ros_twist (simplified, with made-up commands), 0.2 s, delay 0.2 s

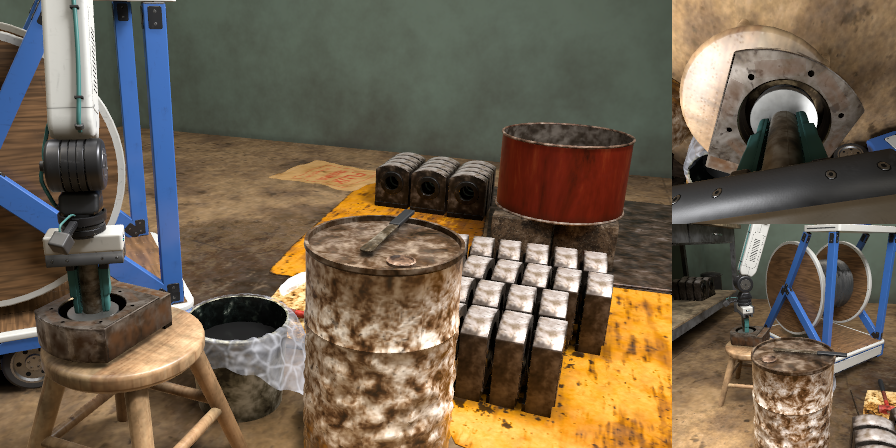R 112 -629 349, 0 0 -100, -98 20 0, 30. Camera 68 -1653 807, 39 86 -32, 91 -41 2

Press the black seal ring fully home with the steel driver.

twist: {linear: {x: -0.002, y: -0.001, z: -0.003}, angular: {x: 0.00, y: 0.00, z: 0.00}}
gripper: {position: 0.020}
